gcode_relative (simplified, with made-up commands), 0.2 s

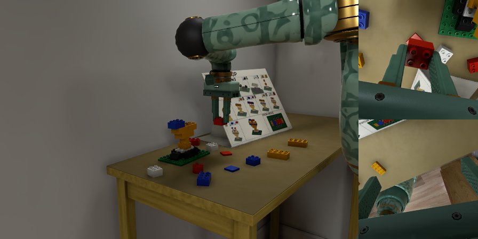R 543 -361 1188, 0 0 -100, 0 -100 0, 110. L 501 165 929, 0 0 -100, 98 18 0, 30. Base. Camera -269 876 1134, 80 -57 -19, -58 -81 -2

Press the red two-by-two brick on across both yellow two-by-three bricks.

T2 G91 G1 X25.6 Y34.2 Z12.7 A-0.3 B0.2 C2.0 S20.5
